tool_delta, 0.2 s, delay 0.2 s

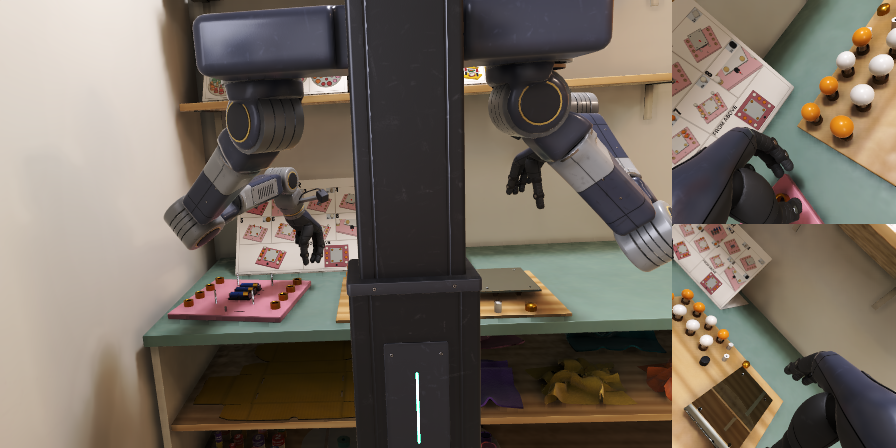R 420 204 1177, -3 99 14, -21 -14 97, 96, tips 15 -12 123, 21 106 124, 4 106 125, -13 107 122, -28 104 102. L -89 368 1344, -5 99 -13, -45 -14 -88, 31, tips 15 -24 125, 24 -69 125, 7 -69 125, -10 -41 65, -21 -40 58. Base. Camera 460, -1 20 98, 100 6 0

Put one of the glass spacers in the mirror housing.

R500500500 L587455496504498515499t500500500i500500500m500501500r500500500l500501501 B500500500
